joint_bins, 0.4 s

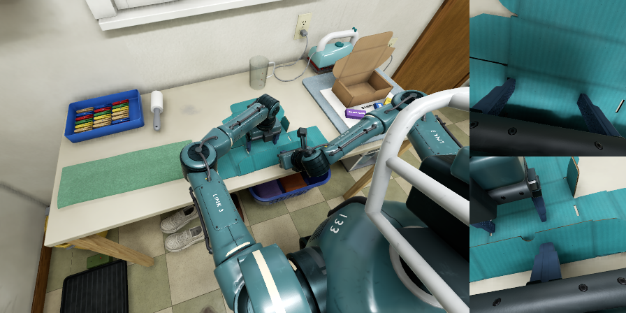R joints 88 22 -107 123 37 -88 107, 442 -40 34, 68 0 -73, 1 -100 1, 0. L joints 88 10 -98 71 90 -82 61, 521 16 15, 1 0 -100, 0 -100 0, 100. Torso joints 361. Base. Camera 74 258 705, 52 -15 -84, -31 -95 -2

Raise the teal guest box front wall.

135 135 153 146 188 118 121 0 129 128 128 129 128 127 129 232 127 128 128 128
